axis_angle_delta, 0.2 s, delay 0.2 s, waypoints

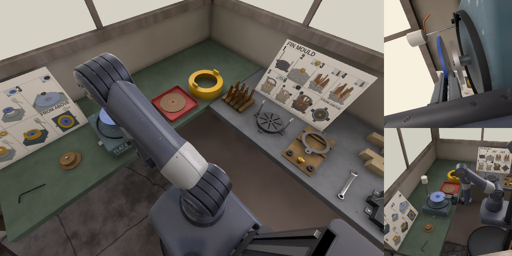R 518 47 134, 100 0 1, 1 0 -100, 6. Base. Camera -4 106 714, 43 -37 -82, -65 -76 0

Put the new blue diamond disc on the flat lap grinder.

position: 0.0 0.0 -0.5; rotation: -0.06 -0.90 -0.42 0.3; gripper: 0.0
base: 0.0 0.0 0.0
